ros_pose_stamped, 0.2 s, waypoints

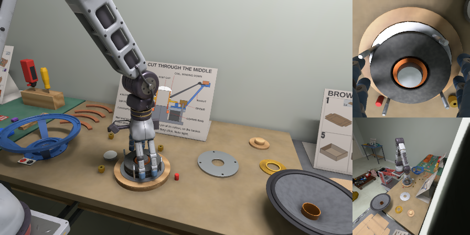R 641 -219 48, -1 0 -100, 80 60 -1, 126, tips 18 -74 147, 18 74 147, -18 74 147, -18 -73 147. Base. Camera 108 -455 488, 87 21 -45, 26 -96 5
pose: {position: {x: 0.6406, y: -0.2186, z: 0.0484}, orientation: {x: -0.447, y: -0.895, z: 0.004, w: 0.006}}
gripper: {position: 0.1261}
thumb: {thumb_x: 0.0183, thumb_y: -0.0739, thumb_z: 0.1468}
index: {index_x: 0.0184, index_y: 0.0738, index_z: 0.1471}
middle: {middle_x: -0.0184, middle_y: 0.0738, middle_z: 0.1471}
ring: {ring_x: -0.0184, ring_y: -0.0735, ring_z: 0.1472}
base: {forward: 0.0000, left: 0.0000, turn_left: 0.000}

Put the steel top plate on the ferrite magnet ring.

pose: {position: {x: 0.6405, y: -0.2185, z: 0.0882}, orientation: {x: -0.443, y: -0.897, z: 0.001, w: 0.001}}
thumb: {thumb_x: 0.0181, thumb_y: -0.0748, thumb_z: 0.1471}
index: {index_x: 0.0184, index_y: 0.0734, index_z: 0.1472}
middle: {middle_x: -0.0184, middle_y: 0.0728, middle_z: 0.1473}
ring: {ring_x: -0.0184, ring_y: -0.0737, ring_z: 0.1474}
base: {forward: 0.0000, left: 0.0004, turn_left: 0.000}
